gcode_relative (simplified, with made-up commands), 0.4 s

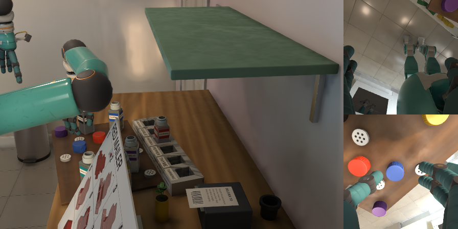R 423 -125 111, 0 -1 -100, -89 -45 1, 52, tips 0 -35 145, 12 34 146, -12 34 146. L 321 196 219, 0 0 -100, 0 -100 0, 126, tips 0 75 145, 12 -74 147, -12 -74 147. Base. Camera -7 -1159 617, 55 73 -40, 80 -60 0

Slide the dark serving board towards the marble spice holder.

T1 G91 G1 X-14.5 Y9.1 Z-2.0 A0.0 B0.0 C6.0 S70.2
T1 M100 (thumb) 0.0 -12.4 0.0
T1 M100 (index) 0.0 11.7 0.0
T1 M100 (middle) 0.0 12.0 -0.1
